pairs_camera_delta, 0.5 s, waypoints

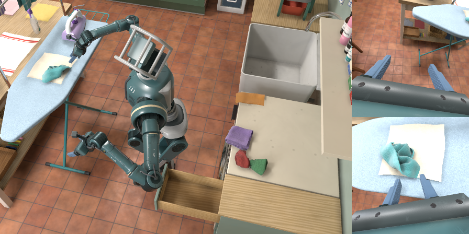R -653 -368 2155, -62 50 60, -5 -79 61, 44. L -484 143 1671, -69 19 70, 38 -73 57, 90. Base. Camera 2458, 0 -61 -79

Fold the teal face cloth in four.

R: position x=+0 y=+0 z=+2 rotation rx=+0.4 ry=-0.2 rz=-0.5 grip=+4 | L: position x=+0 y=+0 z=+0 grip=+1 | base forward=+0 left=+0 turn_left=-0.7
